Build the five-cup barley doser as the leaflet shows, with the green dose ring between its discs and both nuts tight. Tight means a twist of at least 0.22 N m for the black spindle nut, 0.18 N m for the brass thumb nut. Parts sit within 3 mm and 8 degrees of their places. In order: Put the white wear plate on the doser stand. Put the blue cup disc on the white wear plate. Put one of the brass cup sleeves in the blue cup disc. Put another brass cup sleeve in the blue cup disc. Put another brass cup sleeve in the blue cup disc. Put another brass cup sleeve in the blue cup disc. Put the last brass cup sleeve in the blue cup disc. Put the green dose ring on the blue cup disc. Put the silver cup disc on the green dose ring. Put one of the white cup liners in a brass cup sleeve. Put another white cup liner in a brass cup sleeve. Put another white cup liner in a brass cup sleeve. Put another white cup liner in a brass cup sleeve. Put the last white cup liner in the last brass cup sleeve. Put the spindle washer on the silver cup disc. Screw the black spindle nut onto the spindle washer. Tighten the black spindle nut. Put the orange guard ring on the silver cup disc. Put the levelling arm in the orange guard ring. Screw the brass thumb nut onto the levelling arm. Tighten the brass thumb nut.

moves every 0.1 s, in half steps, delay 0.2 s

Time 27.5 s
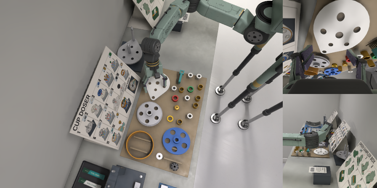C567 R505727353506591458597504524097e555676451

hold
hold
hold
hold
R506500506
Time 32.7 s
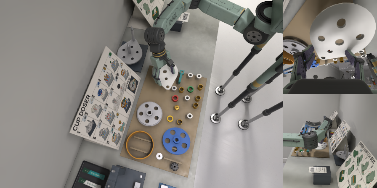C567 R519715361525590465575505566090e558675455

R514488515500432500500
R507486522500432500500e485476465
R500482529502432501500e490442464
R491478538502432501500e498426467
R485478540502432501500e504420466
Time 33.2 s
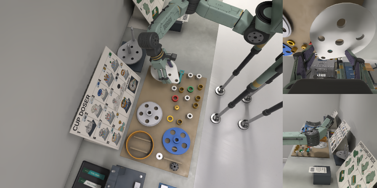C567 R523711366542590489516505599090e552670444

R479476546500434500500e502436468
R474474550502434501500e499464473
R466474554502432501500e502464475
R460472555502432501500e506460477
R454470558502432501500e511458481
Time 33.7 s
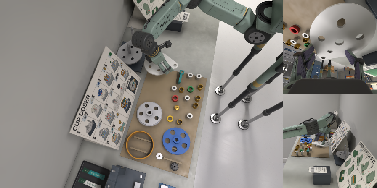C567 R516705379540590516454505589090e552655436

R450472560502432501500e513458485
R442470560502434501500e514464490
R436466563501432503500e511474498
R433462563499434502500e511482505
R427458564501434503500e512486511
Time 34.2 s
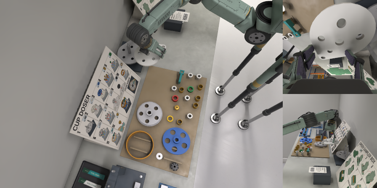C567 R502696395523590536411505545090e555646433

R424458562501434503500e509488508
R422464561502438501500e509490508
R422476558501444503500e505498511
R428488553501452503500e504504512
R443500541501466503500e500508507
